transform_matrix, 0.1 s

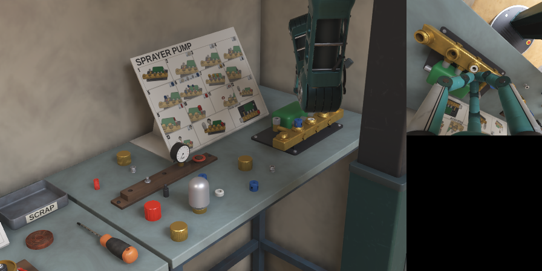R 313 -273 110, 0 0 -100, -16 99 0, 3, tips 0 -9 151, 9 5 152, -9 5 152. Base. Camera -550 897 707, 68 -59 -44, -67 -74 -3
matrix: -0.986 -0.165 -0.001 0.313 -0.165 0.986 -0.001 -0.273 0.002 -0.001 -1.000 0.110; gripper: 0.003; thumb: 0.000 -0.009 0.151; index: 0.009 0.005 0.152; middle: -0.009 0.005 0.152
base: 0.000 0.000 0.000

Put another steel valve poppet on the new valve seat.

matrix: -0.986 -0.165 -0.001 0.313 -0.165 0.986 -0.002 -0.275 0.001 -0.001 -1.000 0.105; gripper: 0.000; thumb: 0.000 -0.001 0.147; index: -0.001 -0.001 0.145; middle: 0.002 -0.001 0.145
